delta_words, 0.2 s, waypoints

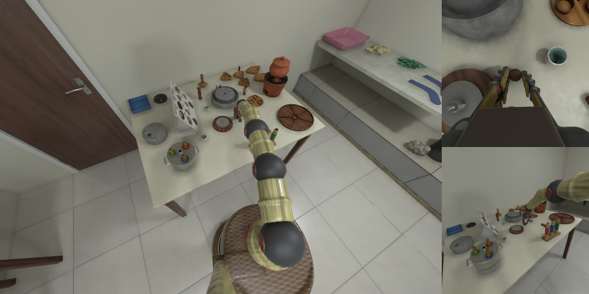R 147 1007 948, -2 89 46, 100 0 3, 31. Camera 1826, 0 85 53, 100 0 0

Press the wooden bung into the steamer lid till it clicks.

R up 1 away 1 tipaway 0 close 30
